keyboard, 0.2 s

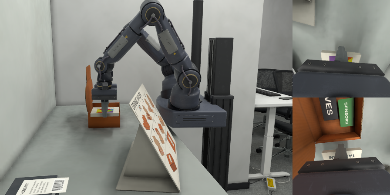R -203 308 1333, 0 100 1, 100 0 9, 0. L -188 307 1186, 0 100 -1, -100 0 -10, 0. Base. Camera 422, 0 19 98, 100 -1 0

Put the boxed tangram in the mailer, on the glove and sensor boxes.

R> a6 r1 w43 L> a5 r1 w44
